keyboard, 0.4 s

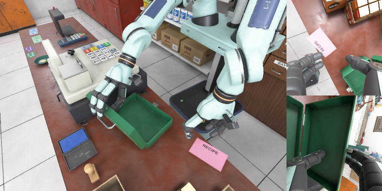R -158 446 362, -44 66 -61, -38 -75 -54, 54, tips 0 -39 177, 15 38 178, -15 37 178. L 177 513 302, -16 98 -5, -94 -17 -28, 65, tips 0 45 172, 15 -43 174, -15 -44 173. Camera 625, -4 72 69, 100 5 0

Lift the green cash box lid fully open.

R> d2 r29 w2 x1 index 0 0 1 L> d13 s7 i3 q19 l4
